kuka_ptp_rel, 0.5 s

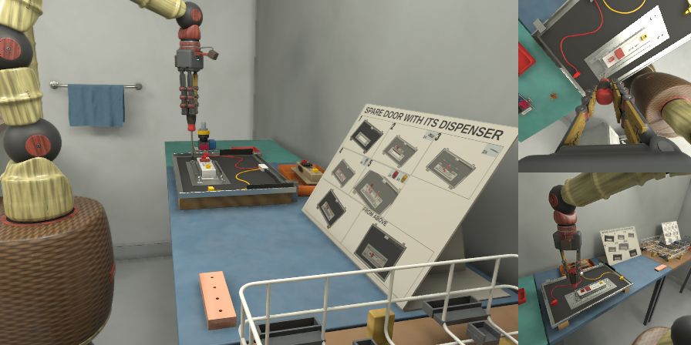R joints -31 -9 21 96 0 72 -122, 428 237 186, 1 0 -100, -45 -89 0, 30. Torso joints 80. Camera 431 -1037 301, 17 95 -25, 99 -17 2

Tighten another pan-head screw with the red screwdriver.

PTP_REL {A1 -0.47, A2 0.06, A3 0.05, A4 0.04, A5 -0.26, A6 0.02, A7 59.12}
GRIP(0.0)
